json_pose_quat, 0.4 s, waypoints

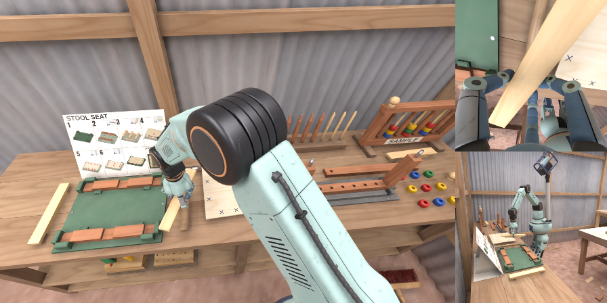R 422 338 895, -3 -1 -100, -29 -96 2, 32, tips 0 -39 146, 13 11 143, -12 11 143. Base. Head -5 48. Camera 48 203 1563, 67 -6 -74, -9 -100 0
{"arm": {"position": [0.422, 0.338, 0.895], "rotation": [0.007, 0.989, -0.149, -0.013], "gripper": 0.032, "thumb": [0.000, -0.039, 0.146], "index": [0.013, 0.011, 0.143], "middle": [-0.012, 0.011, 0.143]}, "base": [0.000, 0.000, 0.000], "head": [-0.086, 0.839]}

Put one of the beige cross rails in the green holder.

{"arm": {"position": [0.455, 0.437, 0.889], "rotation": [0.002, 0.999, -0.033, -0.014], "gripper": 0.016, "thumb": [0.000, -0.010, 0.136], "index": [0.016, -0.006, 0.139], "middle": [-0.013, -0.007, 0.138]}}
